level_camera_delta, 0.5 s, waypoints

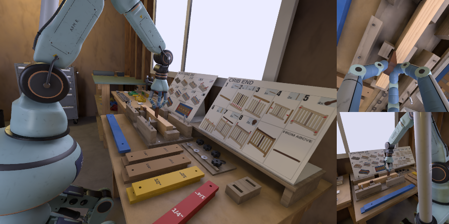R -40 203 795, -5 99 10, 89 -1 46, 8, tips 0 -18 146, 7 6 143, -7 6 143. Base. Camera 340, 2 28 96, 100 -8 0

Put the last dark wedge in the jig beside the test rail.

R500517500500500500497t500525485i497483493m503483493
